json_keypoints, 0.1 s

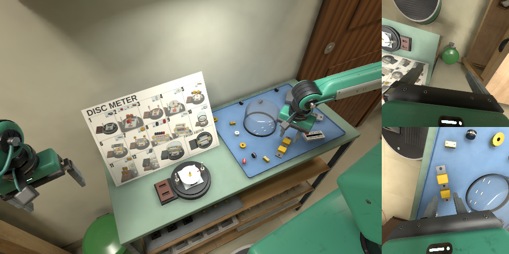R 420 -294 51, 0 0 -100, 90 43 0, 40. L 478 442 271, -1 -1 -100, 0 100 -1, 110. Base. Camera 109 242 763, 59 -26 -76, -48 -87 -7
{"right": {"points": [419.2, -294.4, 171.4, 392.6, -307.2, 51.3, 446.4, -281.5, 51.4]}, "left": {"points": [479.4, 442.7, 391.4, 478.4, 506.8, 271.0, 478.4, 376.9, 271.8]}, "base": [0.0, 0.0, 0.000]}

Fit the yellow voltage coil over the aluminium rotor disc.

{"right": {"points": [419.2, -294.4, 161.7, 392.6, -307.3, 41.6, 446.4, -281.5, 41.8]}, "left": {"points": [479.4, 442.7, 391.5, 478.4, 506.8, 271.0, 478.4, 376.8, 271.9]}}
